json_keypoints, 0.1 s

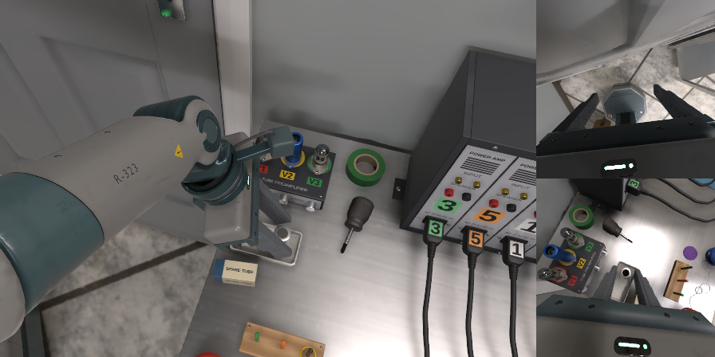R 471 -765 51, 18 -40 -90, -91 -41 0, 40. L 515 -90 304, 0 0 -100, 0 -100 0, 128. Camera 225 -840 652, 46 19 -87, 42 -91 3
{"right": {"points": [449.3, -716.7, 159.1, 498.1, -752.5, 51.2, 443.4, -777.1, 51.3]}, "left": {"points": [515.1, -90.2, 424.2, 514.9, -163.9, 304.0, 514.8, -15.9, 304.4]}}

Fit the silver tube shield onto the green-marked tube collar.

{"right": {"points": [449.4, -716.8, 157.5, 479.9, -760.6, 49.5, 461.6, -768.9, 49.6]}, "left": {"points": [514.8, -90.1, 424.3, 514.7, -163.9, 304.2, 514.6, -15.9, 304.4]}}
